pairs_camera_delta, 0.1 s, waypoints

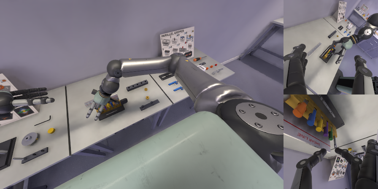R -273 55 590, -57 42 71, -11 81 -57, 22, tips 0 -20 145, 23 96 135, 0 19 147, -23 94 136. L -420 10 414, 62 -17 76, 78 18 -60, 126, tips 0 76 145, 23 -74 147, 0 -74 147, -23 -74 147. Base. Camera 653, 0 -58 -82

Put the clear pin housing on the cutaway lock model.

R: position x=-12 y=-30 z=-17 rotation rx=+4.5 ry=-3.9 rz=-11.4 grip=+1 thumb thumb_x=+0 thumb_y=-1 thumb_z=-1 index index_x=+0 index_y=+6 index_z=-5 middle middle_x=+0 middle_y=-1 middle_z=+0 ring ring_x=+0 ring_y=+8 ring_z=-6 | L: position x=+0 y=+0 z=+0 rotation rx=-0.1 ry=+0.3 rz=+0.4 | base forward=+0 left=+0 turn_left=+0.0
